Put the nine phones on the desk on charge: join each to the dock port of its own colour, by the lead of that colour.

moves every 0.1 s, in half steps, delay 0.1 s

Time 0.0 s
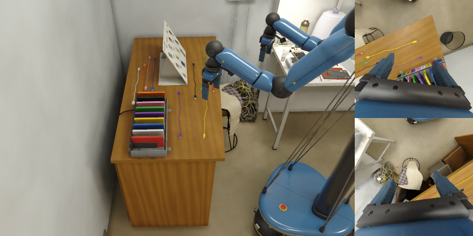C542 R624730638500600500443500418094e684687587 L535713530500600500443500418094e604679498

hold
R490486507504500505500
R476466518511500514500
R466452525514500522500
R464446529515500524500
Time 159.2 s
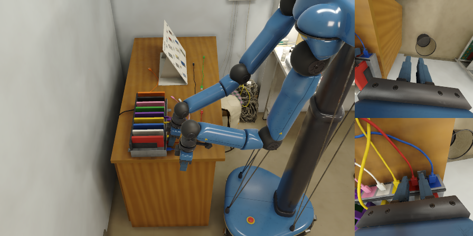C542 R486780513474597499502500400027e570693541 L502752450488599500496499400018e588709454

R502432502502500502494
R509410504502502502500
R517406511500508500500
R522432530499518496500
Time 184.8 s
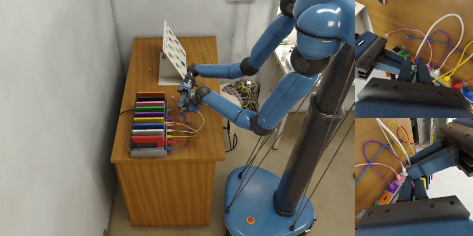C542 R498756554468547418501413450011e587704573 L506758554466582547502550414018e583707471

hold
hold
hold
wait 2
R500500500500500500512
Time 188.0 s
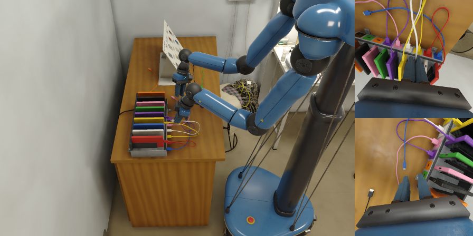C542 R497758583486596476418476449023e581701572 L493753523466593511502513401006e578706470

R504500520522524485500 L485494466488498500500
R506500519522524485500 L485494466486498501500
R506498519522524487500 L487494466486500501500
R505496515516520491500 L490494473490500500500
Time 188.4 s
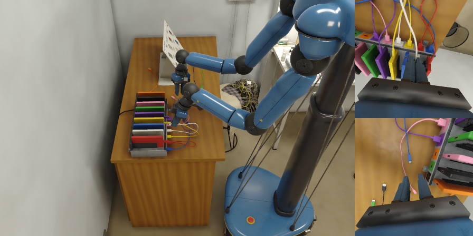C542 R498758587495600494407493463023e578700571 L490752515465594502503503400006e577705470

R502498508
R500500502502502500500
hold
hold
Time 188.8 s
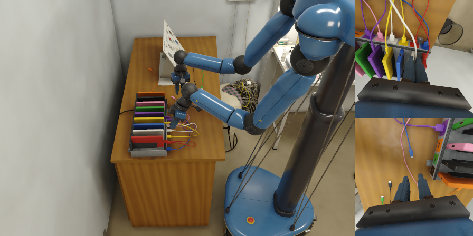C542 R498758589497600499405497469023e577700570 L489752513465594499503500400006e576705470

hold
hold
hold
hold
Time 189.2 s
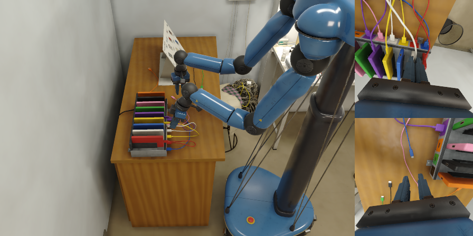C542 R498758589497600499405497469023e577700570 L489752513465594499503500400006e576705470

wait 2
L500526498
L500550498
L500554500502502500500
L500544500
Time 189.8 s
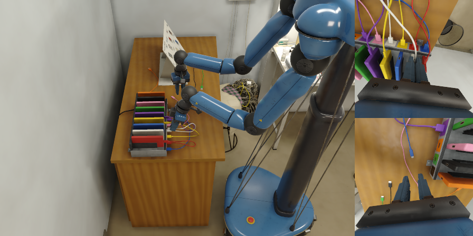C542 R498758589497600499405497469023e577700570 L489759513465594499503500400006e576705470

L500534500
L500526500500500500500
L496518501
L494512499
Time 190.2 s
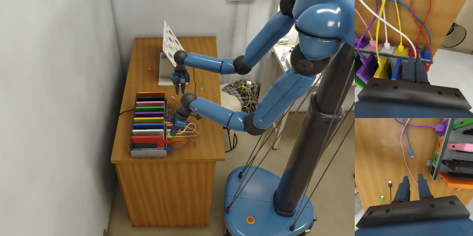C542 R498758589497600499405497469023e577700570 L489766513466594500502500400006e576705470

L492504500
L492500500
L492498500
L494498501
